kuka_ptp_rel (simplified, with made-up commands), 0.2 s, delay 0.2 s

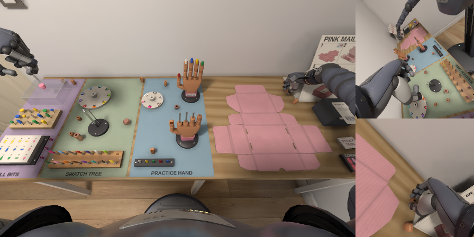R joints 73 49 -93 33 103 -34 -23, 675 -576 30, 0 -16 -99, 100 1 0, 11, tips 16 33 124, 23 58 125, 6 61 125, -10 41 61, -21 40 54. L joints 83 77 -58 87 123 -101 -64, 440 409 323, 0 0 -100, -9 100 0, 14, tips 17 -26 106, 17 -68 108, 7 -44 74, -10 -40 66, -21 -39 60. Torso joints 692. Base. Head 0 56. Camera 122 0 589, 56 0 -83, 0 -100 0

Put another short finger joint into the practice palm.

R: PTP_REL {A1 6.69, A2 5.56, A3 -5.76, A4 14.08, A5 -9.12, A6 -0.63, A7 13.80}
R: GRIP(0.0)
L: PTP_REL {A1 0.34, A2 -0.17, A3 0.14, A4 -0.17, A5 0.00, A6 -0.38, A7 0.27}
L: GRIP(14.5)
SET_torso({t1 -2.7})
